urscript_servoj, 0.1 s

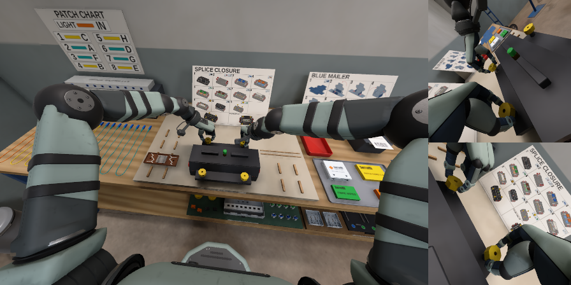R joints 131 15 39 102 32 3 -19, 563 -80 102, 0 0 -100, 97 25 0, 13, tips 12 22 104, 13 57 105, 6 37 53, -9 36 48. L joints 124 18 29 82 -3 -39 -76, 563 82 102, 1 0 -100, -20 98 0, 12, tips 15 -22 105, 12 -57 106, 6 -37 53, -8 -35 47. Torso joints 672. Base. Head 6 49. Camera 133 8 582, 65 7 -75, 10 -99 0
servoj([2.2868, 0.2577, 0.6886, 1.7822, 0.5556, 0.0577, -0.3372]) # right
rq_move(215) # right
set_thumb([0.012, 0.022, 0.104]) # right
set_index([0.013, 0.057, 0.105]) # right
set_middle([0.006, 0.037, 0.053]) # right
set_ring([-0.009, 0.036, 0.048]) # right
servoj([2.1681, 0.3199, 0.5051, 1.4276, -0.0571, -0.6811, -1.3306]) # left
rq_move(216) # left
set_thumb([0.015, -0.022, 0.105]) # left
set_index([0.012, -0.057, 0.106]) # left
set_middle([0.006, -0.037, 0.053]) # left
set_ring([-0.008, -0.035, 0.047]) # left
set_torso([0.672])
set_base([0.000, 0.000, 0.0000])
set_head([0.1031, 0.8514])

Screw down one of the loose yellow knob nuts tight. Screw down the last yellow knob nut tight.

servoj([2.2819, 0.1203, 0.7335, 1.7430, 0.7968, 0.0606, 0.0627]) # right
rq_move(255) # right
set_thumb([0.014, 0.036, 0.101]) # right
set_index([0.015, 0.042, 0.101]) # right
set_ring([-0.009, 0.035, 0.048]) # right
servoj([2.0409, 0.2325, 0.4906, 1.1356, -0.2161, -1.0811, -1.5660]) # left
rq_move(255) # left
set_thumb([0.013, -0.037, 0.101]) # left
set_index([0.015, -0.042, 0.102]) # left
set_middle([0.006, -0.038, 0.052]) # left
set_ring([-0.008, -0.036, 0.047]) # left
set_base([0.000, 0.000, -0.0002])
